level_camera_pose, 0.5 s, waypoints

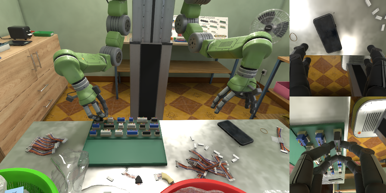R -166 436 556, 40 92 3, -2 -2 100, 8, tips 18 -11 145, 18 13 145, -18 5 145, -18 -4 146. L 380 373 550, 0 100 0, -100 0 -5, 126, tips 18 74 147, 18 -74 147, -18 -74 147, -18 74 147. Base. Camera 490, 2 51 86, 100 -4 0
R459609389540592503498498600008t500500500i500500500m500500500r500500500 L595593388500600500400500495126t500500500i500500500m500500500r500500500 B500500500

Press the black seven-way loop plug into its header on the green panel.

R459614389540592503498498600000t500526485i500463477m500465474r500536472
